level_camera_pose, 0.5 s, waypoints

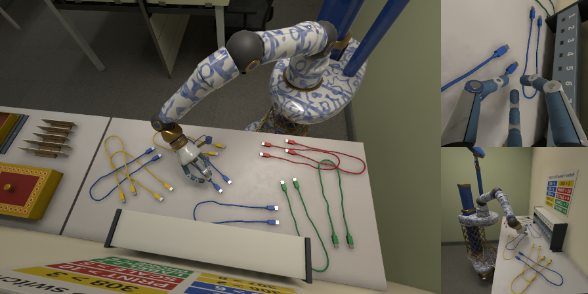R -90 713 214, 50 66 -56, -38 -41 -83, 23, tips 0 -20 146, 17 10 146, -17 10 147. Base. Camera 1566, -5 90 42, 100 5 0
R478678303550566444462459417023t500500500i500500500m500500500 B500500500

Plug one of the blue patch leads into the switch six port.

R486688297552565444460461417023i501500500
